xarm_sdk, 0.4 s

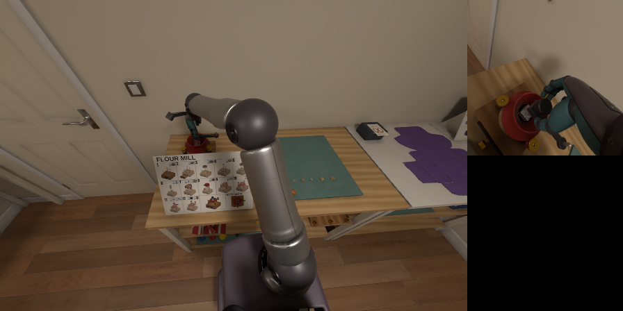R 642 304 234, -2 -1 -100, 92 39 -3, 44, tips 15 17 124, 24 76 125, 6 77 125, -10 40 65, -21 39 59. Base. Camera 20 149 759, 65 -5 -76, -8 -100 0
arm.set_servo_cartesian([641.5, 303.7, 234.3, -178.5, 0.2, 113.3])
arm.set_gripper_position(389)
arm.move_thumb(14.9, 17.4, 124.3)
arm.move_index(24.2, 76.1, 125.1)
arm.move_middle(6.0, 76.7, 125.3)
arm.move_ring(-9.8, 40.1, 64.9)
arm.move_little(-21.2, 39.0, 58.8)
base.move(0.0, 0.0, 0.0)

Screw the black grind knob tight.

arm.set_servo_cartesian([642.9, 304.2, 238.5, -179.8, -0.3, 167.6])
arm.set_gripper_position(388)
arm.move_thumb(14.9, 17.6, 124.3)
arm.move_middle(6.0, 77.2, 125.1)
arm.move_ring(-9.9, 40.2, 65.8)
arm.move_little(-21.1, 39.0, 59.4)
